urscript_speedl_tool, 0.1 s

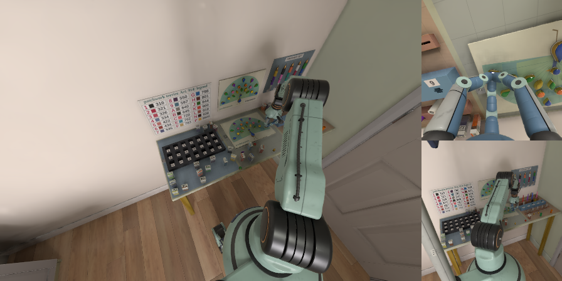R 383 698 644, 0 100 0, -94 -1 33, 0, tips 0 -7 146, 6 5 147, -7 4 147. Base. Camera 1532, 0 81 59, 100 0 0

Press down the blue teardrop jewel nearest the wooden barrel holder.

speedl(in_tool([0.002, 0.001, 0.026, 0.00, 0.00, 0.00]), a=5)
rq_move(255)
set_thumb([0.000, 0.000, 0.000])
set_index([0.000, 0.000, 0.000])
set_middle([0.000, 0.000, 0.000])
set_base([0.000, 0.000, 0.00])
